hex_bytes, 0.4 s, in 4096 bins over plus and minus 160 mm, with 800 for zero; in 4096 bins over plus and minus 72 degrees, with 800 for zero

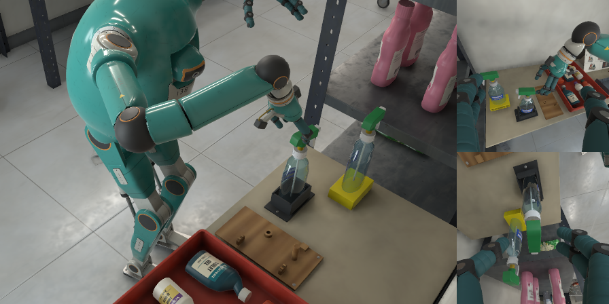R 203 800 962, 34 89 30, -63 -2 78, 64, tips 0 -41 146, 12 40 147, -12 40 147. L 148 596 1141, 44 42 -79, -87 -5 -50, 126, tips 0 75 145, 12 -74 147, -12 -74 147. Base. Camera 1090, 4 68 74, 100 -6 0

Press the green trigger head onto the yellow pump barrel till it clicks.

9617FA6588008008007A5800800800800800800800800800800800800800800800000800800800800800800800800800800800800
